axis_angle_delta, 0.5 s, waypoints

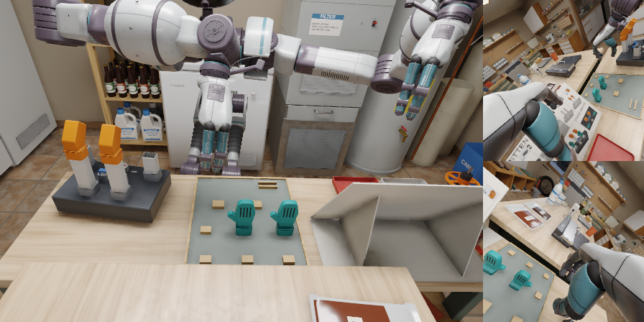R 761 138 230, 3 -12 -99, 99 12 2, 50, tips 21 22 153, 33 93 154, 9 93 154. L 621 573 354, 1 0 -100, -91 42 0, 119, tips 22 14 152, 30 -130 154, 6 -130 154. Base. Camera 1287 248 608, -80 -7 -59, -12 99 5

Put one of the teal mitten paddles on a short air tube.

right position: 1.9 8.9 -8.5; rotation: -0.79 -0.30 0.54 3.1; thumb: 0.0 0.0 0.0; index: 0.0 0.0 0.0; middle: 0.0 0.0 0.0
left position: 0.0 0.0 0.0; rotation: -0.77 -0.64 -0.04 0.1
base: 0.0 0.0 0.0
